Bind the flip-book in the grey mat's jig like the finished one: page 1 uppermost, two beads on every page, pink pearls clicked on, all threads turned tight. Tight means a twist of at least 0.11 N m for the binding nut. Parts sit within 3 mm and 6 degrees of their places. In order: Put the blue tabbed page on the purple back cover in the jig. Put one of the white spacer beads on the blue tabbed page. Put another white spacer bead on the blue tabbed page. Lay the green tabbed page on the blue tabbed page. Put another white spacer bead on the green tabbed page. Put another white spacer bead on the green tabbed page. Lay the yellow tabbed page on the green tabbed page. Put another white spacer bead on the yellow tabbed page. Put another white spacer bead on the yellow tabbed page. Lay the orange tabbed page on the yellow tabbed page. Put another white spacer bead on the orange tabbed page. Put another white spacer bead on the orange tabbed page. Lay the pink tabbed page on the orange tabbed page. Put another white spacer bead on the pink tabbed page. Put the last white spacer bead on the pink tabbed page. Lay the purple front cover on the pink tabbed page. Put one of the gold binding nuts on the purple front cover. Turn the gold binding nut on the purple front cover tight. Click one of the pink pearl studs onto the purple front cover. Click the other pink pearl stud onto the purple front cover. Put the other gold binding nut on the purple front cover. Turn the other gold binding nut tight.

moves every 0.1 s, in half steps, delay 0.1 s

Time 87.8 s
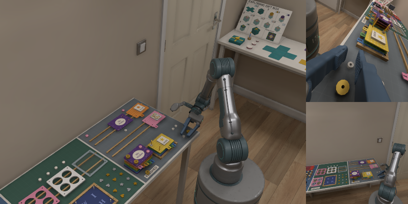C538 R556832599449544426415487551023e597720604

R501516497
R503510496
R503504496
hold
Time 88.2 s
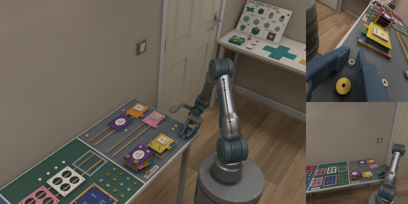C538 R556835599449543425415487551017e597721606

R501502497500500500493
hold
hold
hold
hold
